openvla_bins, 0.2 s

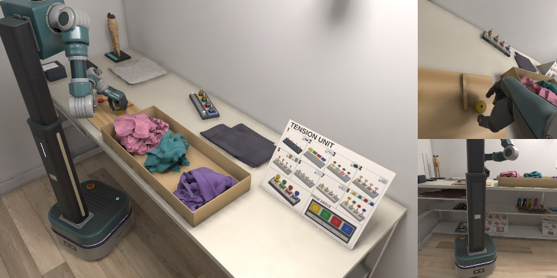R -469 -161 1843, 0 80 60, 100 -5 7, 27, tips 15 18 124, 15 76 125, 6 43 74, -10 40 66, -22 39 60. Base. Camera 1827, 0 -80 -60

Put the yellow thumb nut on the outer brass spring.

129 128 129 128 128 128 72 128 128 128 128 128 128 128 128 128 128 128 128 128 128 128 128 128 128
